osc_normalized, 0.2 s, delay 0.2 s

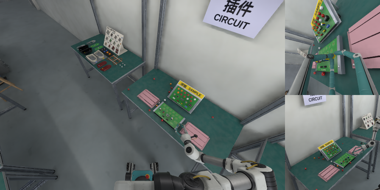R 494 -361 817, 90 1 -43, -43 10 -90, 7, tips 0 -1 197, 13 6 199, -14 6 199. Base. Camera 73 -10 1881, 59 1 -81, 0 -100 -1

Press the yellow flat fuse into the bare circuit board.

[-0.010, -0.036, 0.015, 0.096, 0.196, -0.037, 1.00, 0.000, 0.000, 0.000, 0.000, 0.000, 0.000, 0.000, 0.000, 0.000, 0.000, 0.000, 0.000]
